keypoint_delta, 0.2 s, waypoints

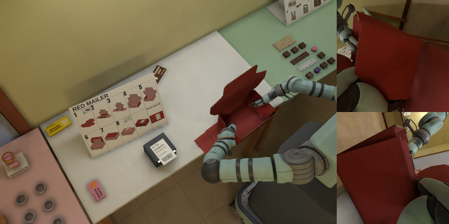R 446 1589 942, -43 86 26, -78 -21 -59, 39, tips 13 18 104, 18 71 105, 4 69 106. L 263 1604 790, -34 84 42, -77 1 -64, 0, tips 13 -33 104, 18 -41 105, 4 -45 105. Base. Camera 2404, -1 87 49, 100 1 0

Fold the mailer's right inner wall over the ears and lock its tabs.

R501500502485497489512504510t500504499i500493500m500495499 L499504500499499501498499501t507469482i498521488m501511494 B500500500
